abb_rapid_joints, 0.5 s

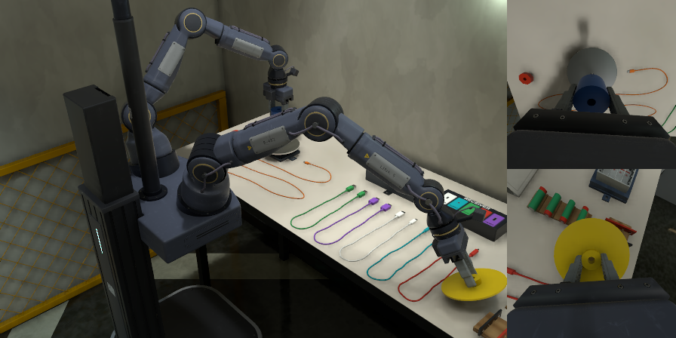R joints 48 48 -24 56 -7 27 8, 361 -830 871, 10 -56 -82, -89 -43 18, 35. L joints -20 47 -1 78 -21 64 30, 535 56 946, 0 0 -100, 0 -100 0, 56. Torso joints 513. Base. Camera -629 -1297 1777, 52 69 -51, 77 -63 -5
T_ROB_R: MoveAbsJ [48.5,48.1,-24.4,56.3,-7.0,27.2,8.1], vmax, fine, tool0;
T_ROB_R: g_MoveTo 34.7;
T_ROB_L: MoveAbsJ [-20.3,47.1,-0.7,77.8,-20.6,63.7,30.5], vmax, fine, tool0;
T_ROB_L: g_MoveTo 55.5;
Set_torso [512.7];
Set_base [0.0,0.0,0.0];

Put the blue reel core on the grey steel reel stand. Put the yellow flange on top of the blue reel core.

T_ROB_R: g_MoveTo 25.2;
T_ROB_L: MoveAbsJ [-20.1,47.7,-0.9,79.1,-20.8,61.8,30.8], vmax, fine, tool0;
T_ROB_L: g_MoveTo 45.7;
Set_base [-0.1,-0.2,0.0];
